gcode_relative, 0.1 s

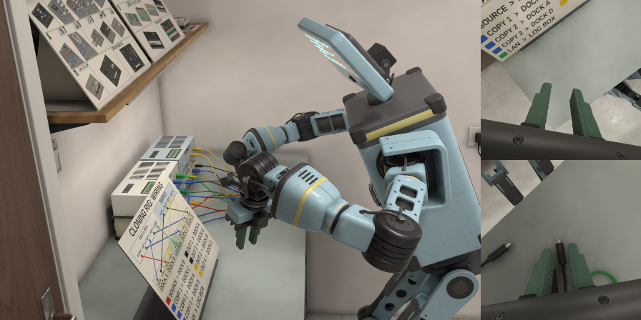R 436 -183 31, -54 42 -73, 61 79 0, 21. L 437 405 223, 19 -22 -96, -75 -66 0, 26. Base. Camera 290 1566 900, 12 -92 -37, -99 -11 -5

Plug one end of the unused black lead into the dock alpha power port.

T1 G91 G1 X-2.2 Y2.3 Z-2.8
